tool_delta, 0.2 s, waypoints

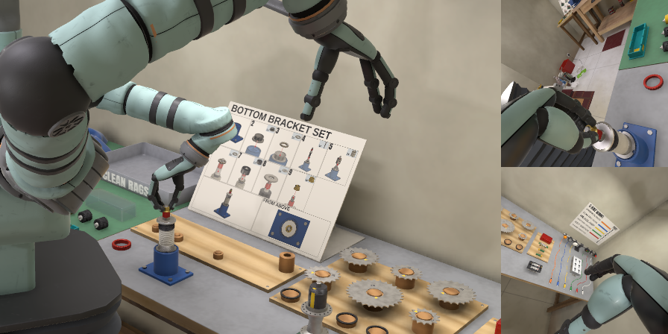R 125 270 942, 0 100 0, 91 0 41, 81, tips 13 -10 103, 18 89 104, 3 90 105. L -142 696 1632, 0 100 0, 97 0 25, 7, tips 12 -30 104, 20 -48 105, 5 -51 105. Base. Camera 858, 2 35 94, 100 -5 0

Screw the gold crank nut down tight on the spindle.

R500500500500500500500 L500500500500500499493t499494498i500502499m500504498 B500500500
